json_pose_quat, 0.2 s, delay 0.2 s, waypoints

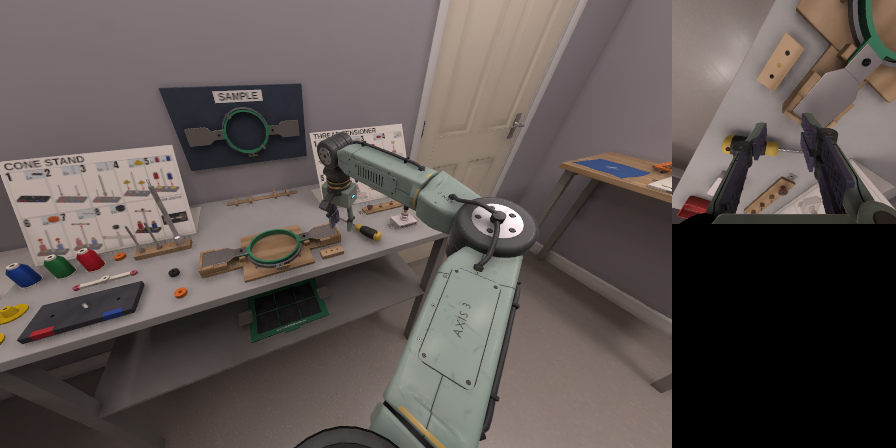R 821 54 65, 17 -6 -98, 43 90 2, 44. Base. Camera 243 10 481, 80 9 -59, 11 -99 0
{"arm": {"position": [0.821, 0.054, 0.065], "rotation": [0.090, 0.220, 0.971, -0.011], "gripper": 0.044}, "base": [0.000, 0.000, 0.000]}

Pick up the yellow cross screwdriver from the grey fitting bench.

{"arm": {"position": [0.830, 0.020, 0.064], "rotation": [0.118, -0.018, 0.993, 0.007]}}
